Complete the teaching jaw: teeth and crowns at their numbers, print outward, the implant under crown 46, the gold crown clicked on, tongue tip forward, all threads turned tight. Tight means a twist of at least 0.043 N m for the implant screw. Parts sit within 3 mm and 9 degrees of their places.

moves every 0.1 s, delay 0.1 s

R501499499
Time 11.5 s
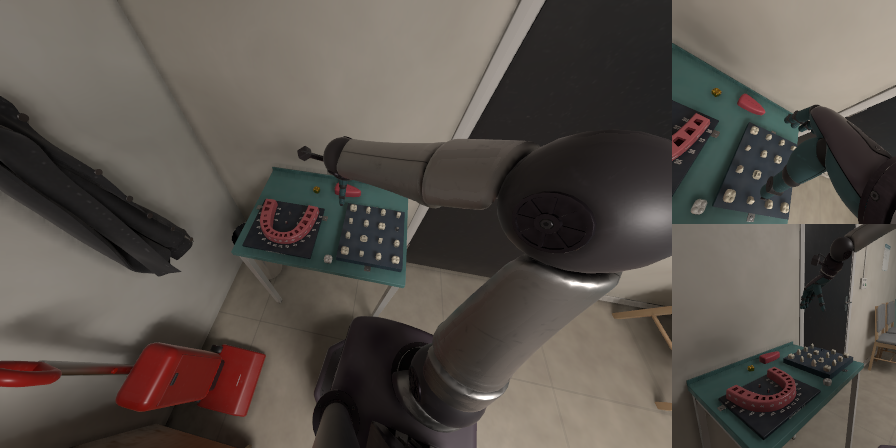C557 R512625366500600500535500594096t515488623i521606624m504606625r487607622l472604602e548530273

Rm500498500
Ri498500500m500481499r500489501l500498501
Ri496500500m500456485r500458494l502476507
Ri495500500m502445462r502436467l506446496
Rm502458456r503449447l507439468
Ri498500500m502482468r502476456l504462454
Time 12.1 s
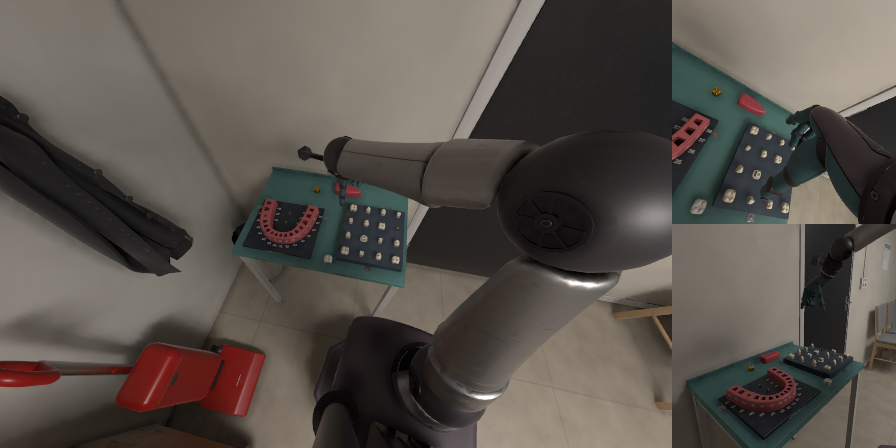C557 R513625366500600500535500594076t515488623i517605624m505553600r488551603l476563606e548530273

Rl502488463
Rm500499494l500500483
Rt500501500i500499500m500500496r500501495l501500494
R508499498t500504501i500496501
R519499497500499500500t500510503i500491503m500499497r500500498l501500498
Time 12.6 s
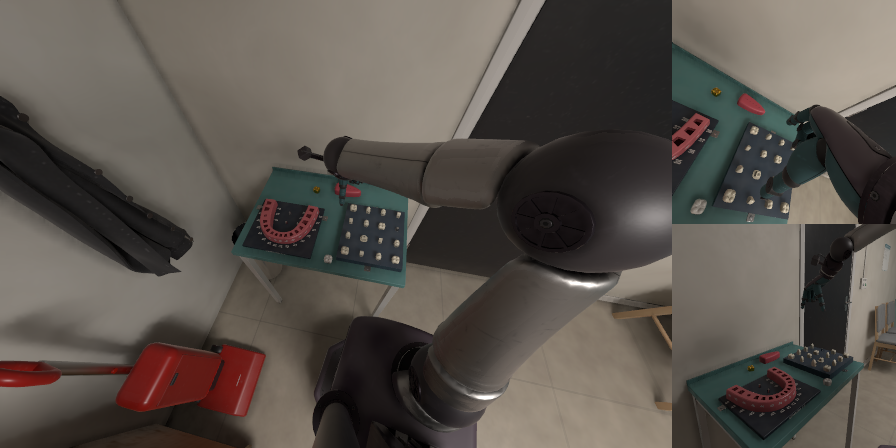C557 R513625366500600500535500594070t515489623i516604624m506544575r490540568l479539560e548530273

R537499496500498500500t500508502m500499498r500500499
R555498495t500503501i500497501m501500500l500500501
R569497493500497500500t500502500i500497500l500500501
R578497489500496500500t500516502i500484502m500500498r500500497l500501499
R582498485500496500500t500501499i500499499m499500500r500500499l500501500
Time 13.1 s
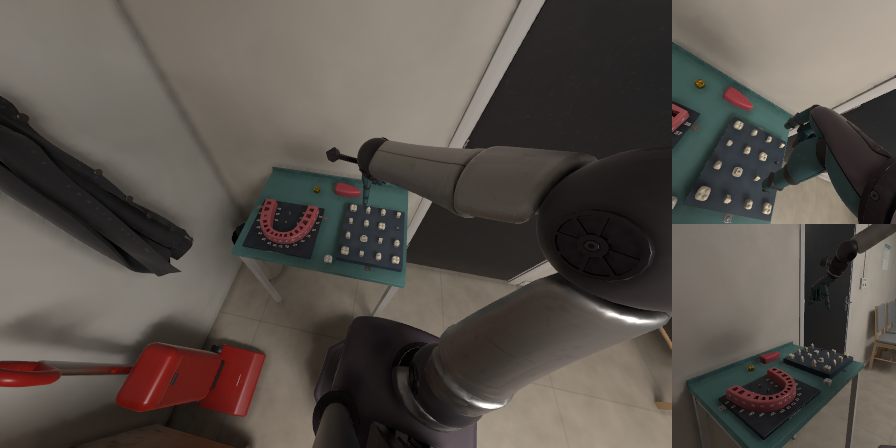C557 R532625364500600499532501595057t515497625i516595626m507544574r490540566l479539560e551528266

R583498482501496500500t500499498i500501498r500500501
R583498479501496500500t500494498r500500501l500500501
R582498476501496500500t500501499i500499499m500500501
R582497472500496500500t499505500i499494500
R580497469500496499500t499506500i499493500
